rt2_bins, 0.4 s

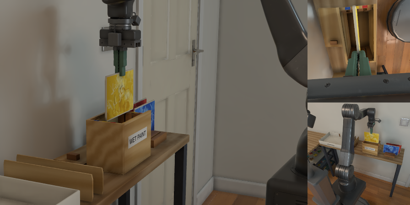R 635 63 274, 1 -1 -100, -99 -15 0, 3. Camera -145 1172 460, 50 -84 -20, -86 -52 2

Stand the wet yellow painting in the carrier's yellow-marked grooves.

0 128 128 102 128 128 128 255
